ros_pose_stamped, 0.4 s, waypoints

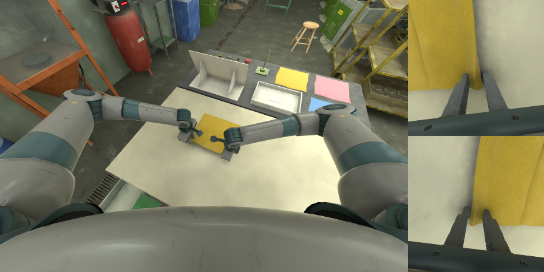R 446 -137 836, 15 -7 -99, 90 -41 17, 28. L 546 76 837, 15 -7 -99, -89 42 -16, 28. Base. Head 0 58. Camera 122 1 1562, 53 0 -85, 0 -100 0
right_pose: {position: {x: 0.4459, y: -0.1368, z: 0.8363}, orientation: {x: 0.839, y: 0.537, z: 0.046, w: 0.070}}
right_gripper: {position: 0.0285}
left_pose: {position: {x: 0.5456, y: 0.0761, z: 0.8365}, orientation: {x: -0.535, y: 0.841, z: -0.068, w: 0.046}}
left_gripper: {position: 0.0282}
base: {forward: 0.0000, left: 0.0000, turn_left: 0.000}
head: {pan: -0.002, tilt: 1.011}

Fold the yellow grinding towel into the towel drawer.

right_pose: {position: {x: 0.4561, y: -0.1418, z: 0.8352}, orientation: {x: 0.838, y: 0.536, z: 0.056, w: 0.083}}
right_gripper: {position: 0.0155}
left_pose: {position: {x: 0.5562, y: 0.0711, z: 0.8351}, orientation: {x: -0.534, y: 0.839, z: -0.086, w: 0.055}}
left_gripper: {position: 0.0160}
base: {forward: 0.0004, left: -0.0001, turn_left: -0.001}
